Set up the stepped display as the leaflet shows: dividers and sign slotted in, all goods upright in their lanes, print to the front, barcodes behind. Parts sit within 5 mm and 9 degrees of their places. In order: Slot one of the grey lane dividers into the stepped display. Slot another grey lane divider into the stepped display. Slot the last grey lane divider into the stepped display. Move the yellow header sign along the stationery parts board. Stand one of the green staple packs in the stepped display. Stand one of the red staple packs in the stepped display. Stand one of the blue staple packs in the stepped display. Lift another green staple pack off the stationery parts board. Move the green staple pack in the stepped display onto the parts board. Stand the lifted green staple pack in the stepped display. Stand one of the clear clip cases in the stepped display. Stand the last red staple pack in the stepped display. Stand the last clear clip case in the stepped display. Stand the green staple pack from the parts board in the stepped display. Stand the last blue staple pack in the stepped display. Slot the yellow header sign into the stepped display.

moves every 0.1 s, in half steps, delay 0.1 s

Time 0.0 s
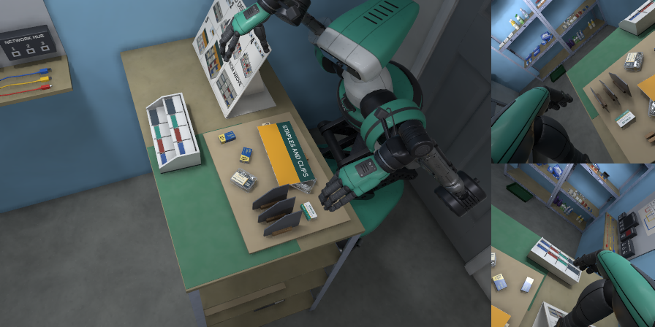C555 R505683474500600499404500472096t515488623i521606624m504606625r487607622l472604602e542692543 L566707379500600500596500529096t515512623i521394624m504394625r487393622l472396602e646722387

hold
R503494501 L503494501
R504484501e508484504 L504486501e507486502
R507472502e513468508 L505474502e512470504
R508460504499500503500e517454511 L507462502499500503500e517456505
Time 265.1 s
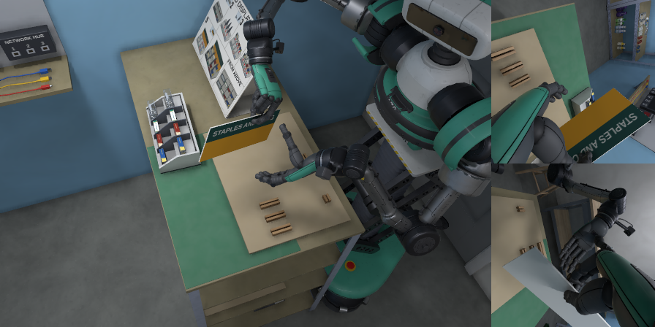C555 R510698429458583464566501425000t515540624i523553625m507552626r490542556l478541551e544667539 L519700401425500566531412535096t515529614i521378613m504377614r487377611l471381590e619741368

R459502523517550483500
R459502523516552484500e498474488
R457502524514554485500e497474486 L500500500
R457502524510554486500e498478488
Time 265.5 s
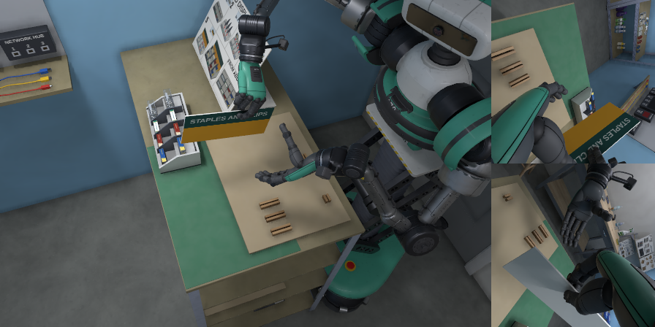C555 R502699434461591490535505406000t515540624i523553625m507552626r490542556l478541551e543663537 L519700401425500566531412535096t515529614i521378613m504377614r487377611l471381590e618741368

R457502524509554488500e498480488
R457502524507556491500e497480486
R457504524506556492500e497482486
R458504525504556492500e498484488
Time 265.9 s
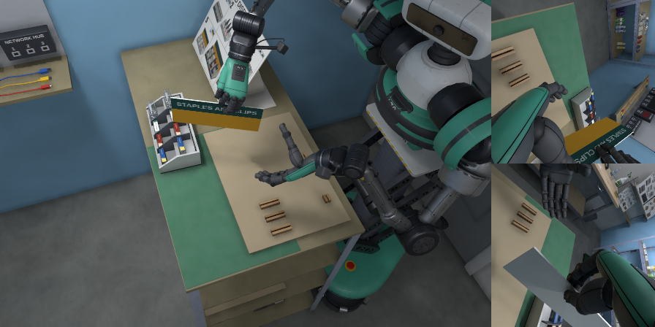C555 R492700440470595511496510401000t515540624i523553625m507552626r490542556l478541551e543658534 L519700401425500566532412535096t515529614i521378613m504377614r487377611l471381590e619741368

R456502526502556495500e498486488
R456504526499556498500e499488490
R456504526498556501500
R457502528496558501500
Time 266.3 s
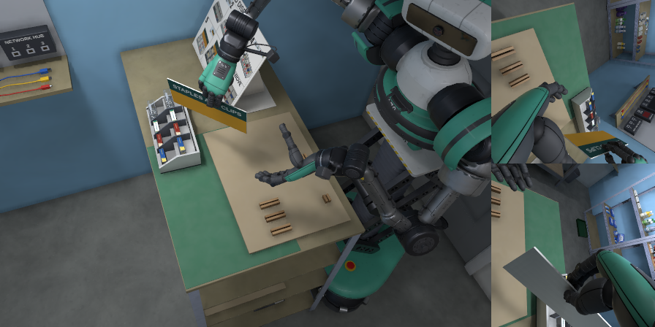C555 R482701447482596523452512413000t515540624i523553625m507552626r490542556l478541551e542655531 L519701401425500566531412535096t515529614i521378613m504377614r487377611l471381590e618741368

R459504527497558503500
R459504527494556506500
R459504527492554507500e499492492
R459506527491552510500
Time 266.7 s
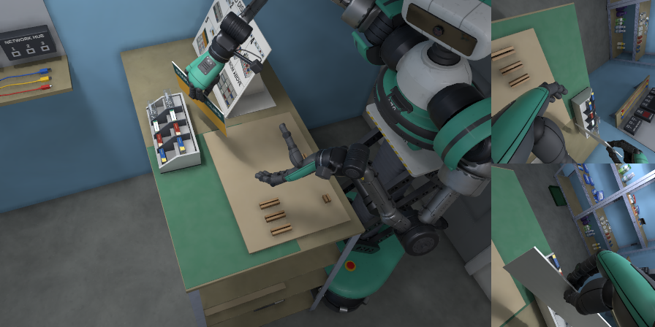C555 R474702452489596526423508436000t515540624i523553625m507552626r490542556l478541551e542654529 L519700401425500566531412535096t515529614i521378613m504377614r487377611l471381590e618741368

R463510526493546511500t501519493i499492497r500501500
R467524520494534508500
R471534514496520506500
R482534509499508503500
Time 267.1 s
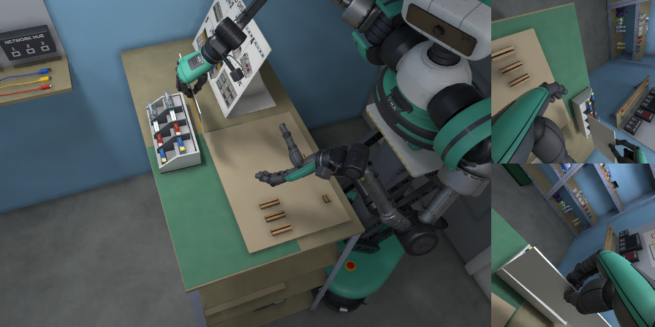C555 R466705458491597523406500465000t515540624i524553625m507552626r490543556l478541551e541654527 L519700401425500566531412535096t515529614i521378613m504377614r487377611l471381590e618741368

R489524506
R496512501
hold
hold
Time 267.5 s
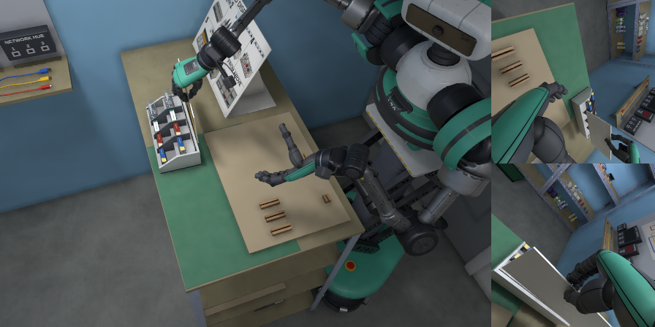C555 R463710459491597523405499468000t515540624i524553625m507552626r490543556l478541551e540657527 L519700401425500566531412535096t515529614i521378613m504377614r487377611l471381590e618741368

hold
R497506503499498503500
R495514504498496505500
R497522503498496505500
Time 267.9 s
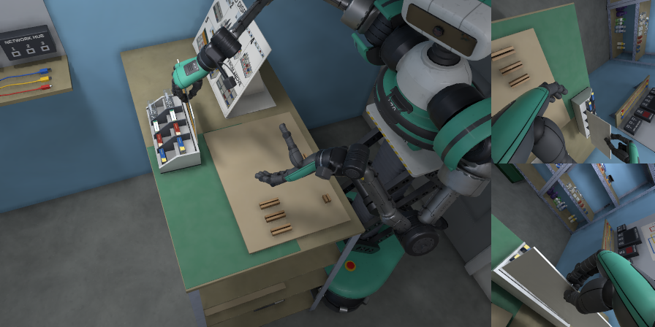C555 R463711459489597522406497467000t515540624i524553625m507552626r490543556l478541551e540657527 L519700401425500566532412535096t515529614i521378613m504377614r487377611l471381590e618741368

R497522503e501502504
R498524501
R497522499
R497518497
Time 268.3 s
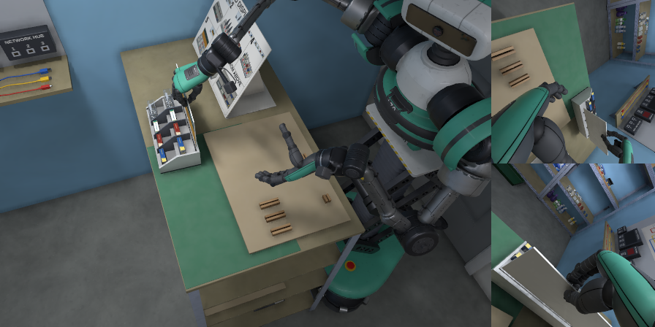C555 R462716459487597521406495466000t515540624i524553625m507552626r490543556l478541551e540658528 L519700401425500566531412535096t515529614i521378613m504377614r487377611l471381590e618741368

R495512498
hold
R498500501
hold
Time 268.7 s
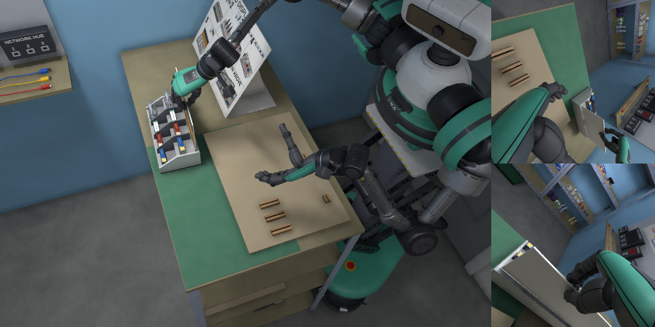C555 R461719459487597522406495466000t515540624i524553625m507552626r490543556l478541551e539659527 L519700401425500566531412535096t515529614i521378613m504377614r487377611l471381590e618741368

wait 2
R499502498503498501500
R497504497
R497506497504500501500
R501508496504500501500
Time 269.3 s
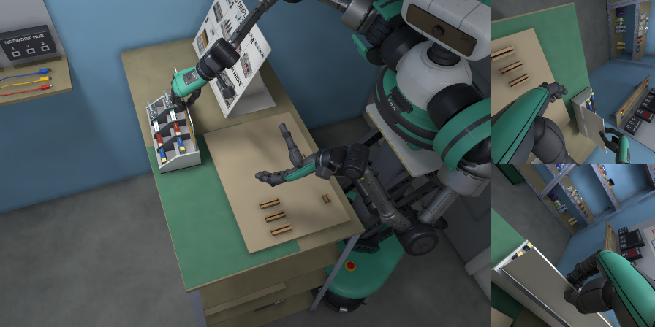C555 R461719459487597522406495465000t515540624i524553625m507552626r490543556l478541551e539659526 L519700401425500566531412535096t515529614i521378613m504377614r487377611l471381590e618741368

R502506495503500501500
R502502495
R502500499497500499500
R501502504495500498500
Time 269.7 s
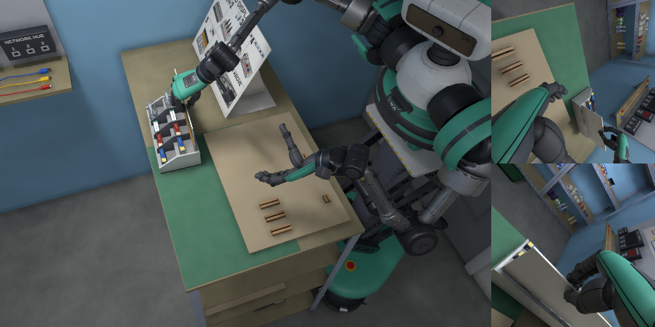C555 R461721458486596524406496465000t515540624i524553625m507552626r490543556l478541551e538660525 L519700401425500566531412535096t515529614i521378613m504377614r487377611l471381590e618741368

R503502508496500499500
R508502506
R510502503
R505506502
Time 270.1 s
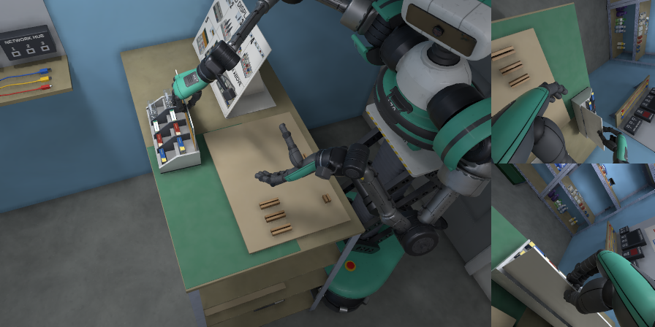C555 R462721459487597522406495465000t515540624i524553625m507552626r490543556l478541551e539660527 L519700401425500566531412535096t515529614i521378613m504377614r487377611l471381590e618741368

R501508502
R498510501
R496510499
R497510499
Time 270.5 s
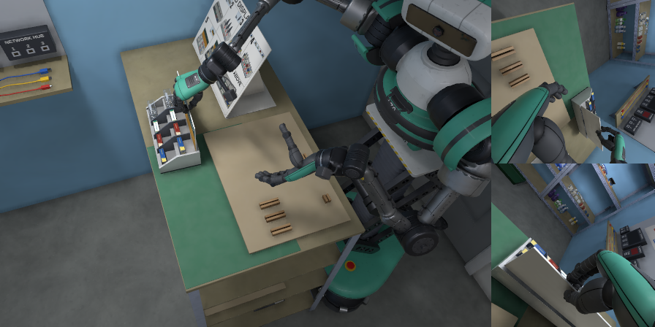C555 R462723459487597522406495465000t515540624i524553625m507552626r490543556l478541551e539661527 L519700401425500566531412535096t515529614i521378613m504377614r487377611l471381590e618741368

R497510499
R500510500
R500510500
R500510500
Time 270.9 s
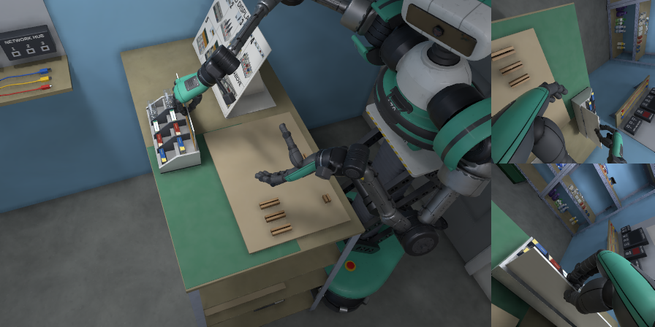C555 R461726459487597522406495465000t515540624i524553625m507552626r490543556l478541551e538662527 L519700401425500566531412535096t515529614i521378613m504377614r487377611l471381590e618741368

R500508500
hold
hold
Rt501509496i499496498m499494497
Rt501500500i500499500m500499500
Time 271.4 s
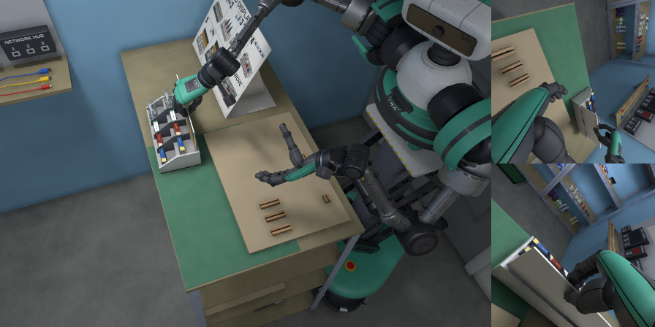C555 R461727459487597522406495465000t515540624i524553625m507552626r490543556l478541551e538663527 L519700401425500566532412535096t515529614i521378613m504377614r487377611l471381590e618741368

Rt500499500i500501500m500501500
Rt500499500i500502500m500502500
Rt500499500i500503500m500503500
Rt500498500i500503500m500503500
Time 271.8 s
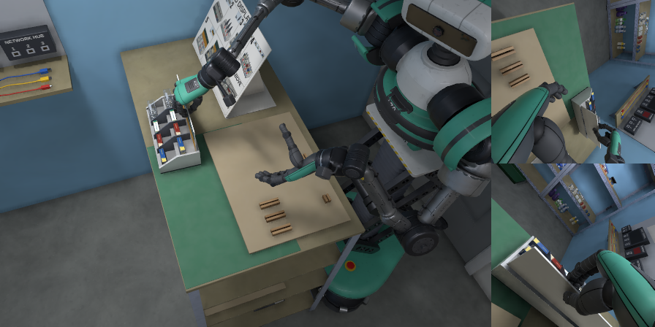C555 R461727459487597522406495465002t515538625i524555625m507554626r490543556l478541551e538663527 L519700401425500566531412535096t515529614i521378613m504377614r487377611l471381590e618741368

Rt500492500i500508500m500509500r500498503l500499503
Ri500508500m499509500r500497504
Rr500497504l501498506
Rm499502499r500499505l501499504
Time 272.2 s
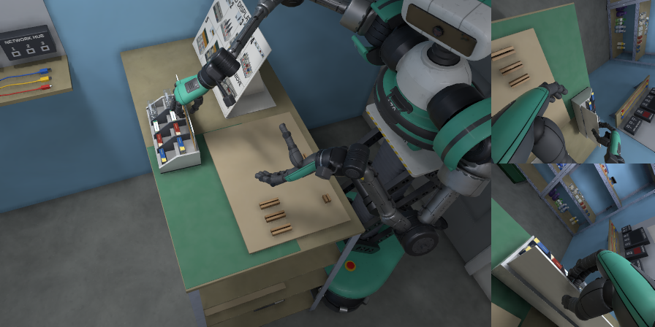C555 R461727459487597522406495465018t515531625i524563625m507563626r490540559l478540553e538663527 L519700401425500566531412535096t515529614i521378613m504377614r487377611l471381590e618741368

Rr500500504l500500502
Rr500501503l500500502
R500488500r500500502
R500466500r500500502e505484502
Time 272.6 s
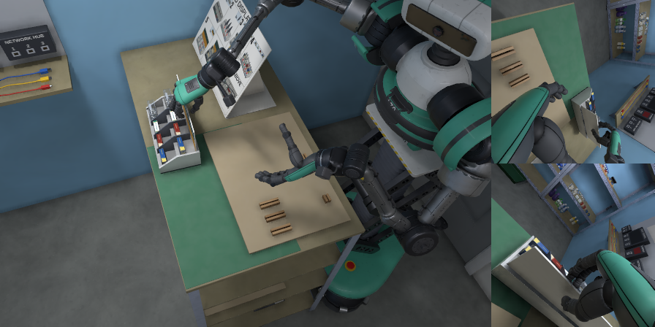C555 R461727459487597522406495465020t515530624i524565625m506564625r490540564l478539558e538663527 L519700401425500566531412535096t515529614i521378613m504377614r487377611l471381590e618741368

R500442506l501500501e509476507
R495426517l501500501e513472512
R487424534
R479432554
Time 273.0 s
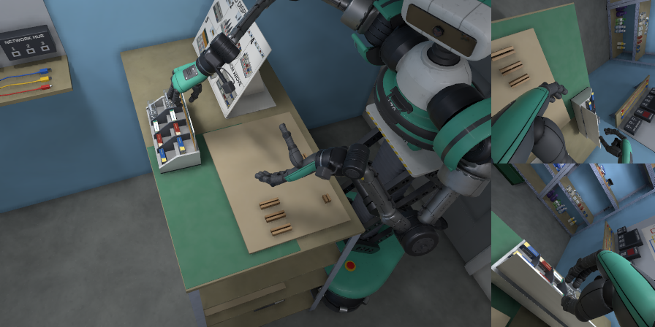C555 R460714461487597522406495465020t515530624i524565625m506564625r490540566l479539559e540659528 L519700401425499566532412535096t515529614i521378613m504377614r487377611l471381590e618741368

R479450560
R484468550
R489482529
R496492512
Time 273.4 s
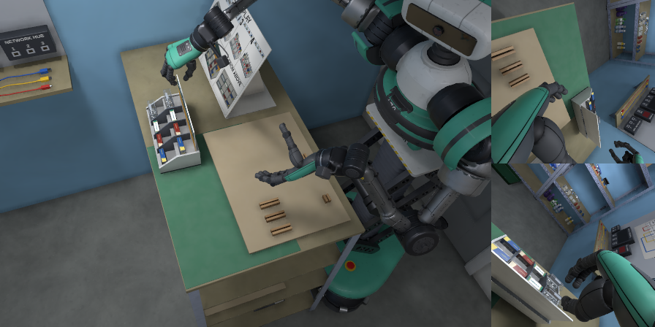C555 R457705472487597522406495465020t515530624i524565625m506564625r490540566l479539559e543657534 L519700401425500566531412535096t515529614i521378613m504377614r487377611l471381590e618741368

hold
hold
hold
hold
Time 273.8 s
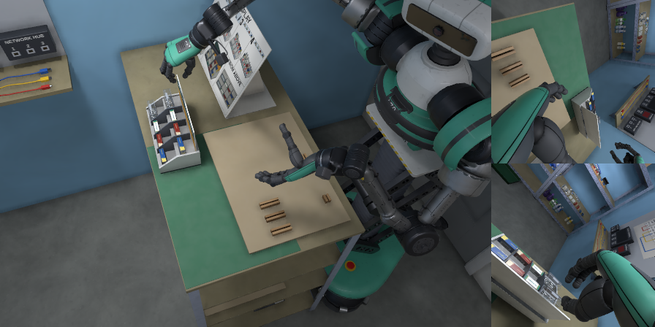C555 R456704473487597522406495465020t515530624i524565625m506564625r490540566l479539559e544657535 L519700401425500566531412535096t515529614i521378613m504377614r487377611l471381590e618741368

hold
hold
hold
R500500500
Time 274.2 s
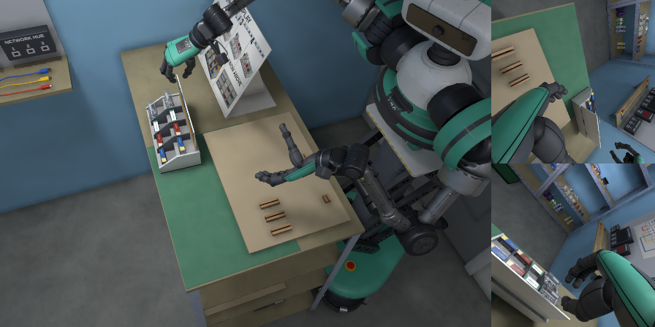C555 R456704473487597522406495465020t515530624i524565625m506564625r490540566l479539559e544657534 L519700401425500566531412535096t515529614i521378613m504377614r487377611l471381590e618741368

hold
hold
hold
hold
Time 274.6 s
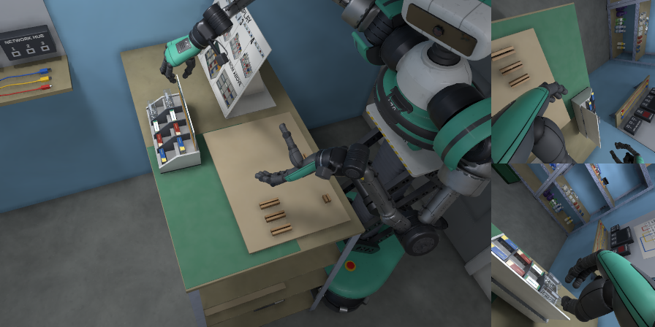C555 R456704473487597522406495465020t515530624i524565625m506564625r490540566l479539559e544657534 L519700401425500566531412535096t515529614i521378613m504377614r487377611l471381590e618741368

done
